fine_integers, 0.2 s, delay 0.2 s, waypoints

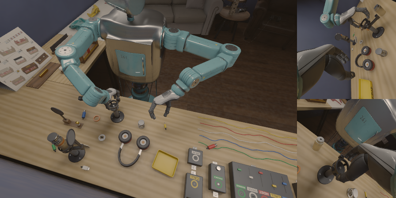R 438 -13 162, -1 1 -100, -100 8 1, 64, tips 15 7 125, 21 86 126, 4 86 126. L 487 268 232, 39 2 -92, -44 88 -17, 42, tips 15 -18 125, 21 -75 126, 4 -76 125. Base. Camera 834 302 823, -58 -15 -80, -26 97 0
43776,-1336,16177,-21264,23113,248,6429,1548,701,12457,2117,8611,12552,378,8649,12562,48731,26800,23196,-6722,26572,-1034,4242,1490,-1821,12462,2125,-7544,12572,449,-7584,12537,0,0,0

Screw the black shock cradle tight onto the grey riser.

43872,-1402,15152,-22641,21729,75,6499,1480,641,12456,2112,8644,12546,380,8694,12565,48720,26710,23103,-6707,26606,-1060,4240,1501,-1796,12463,2122,-7550,12570,453,-7590,12533,-31,26,0
